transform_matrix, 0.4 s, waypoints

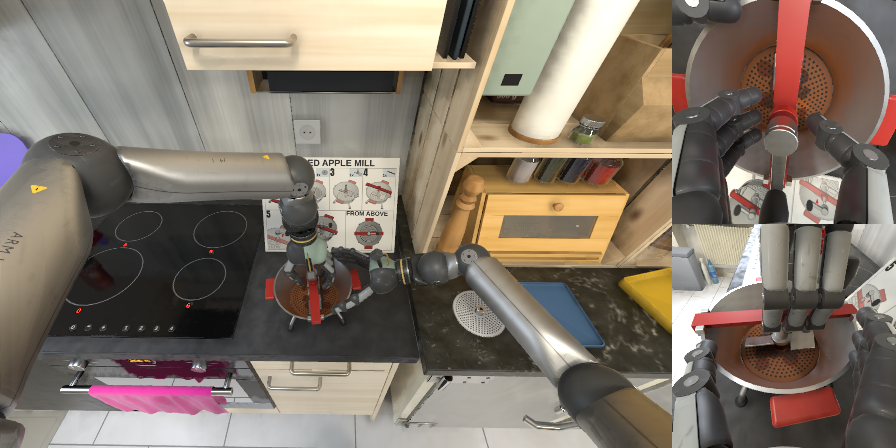R 541 -9 95, 8 94 -32, 99 -4 14, 126, tips 0 -76 145, 23 74 147, 0 74 147, -23 74 146. L 546 58 93, -6 -6 -100, -13 99 -5, 42, tips 0 31 145, 23 -29 147, 0 -29 147, -23 -29 147. Base. Camera 136 -2 699, 71 0 -71, 0 -100 0
right matrix: -0.122 0.989 0.082 0.541 0.333 -0.037 0.942 -0.009 0.935 0.142 -0.324 0.095; gripper: 0.126; thumb: 0.000 -0.076 0.145; index: 0.023 0.074 0.147; middle: 0.000 0.074 0.147; ring: -0.023 0.074 0.146
left matrix: -0.990 -0.131 -0.059 0.546 -0.127 0.990 -0.063 0.058 0.066 -0.055 -0.996 0.093; gripper: 0.042; thumb: 0.000 0.031 0.145; index: 0.023 -0.029 0.147; middle: 0.000 -0.029 0.147; ring: -0.023 -0.029 0.147
base: 0.000 0.000 0.000

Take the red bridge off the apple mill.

right matrix: -0.127 0.988 0.085 0.541 0.340 -0.038 0.940 -0.009 0.932 0.148 -0.331 0.089; thumb: 0.000 -0.075 0.145; ring: -0.023 0.074 0.147
left matrix: -0.991 -0.122 -0.059 0.547 -0.118 0.991 -0.062 0.059 0.066 -0.055 -0.996 0.091
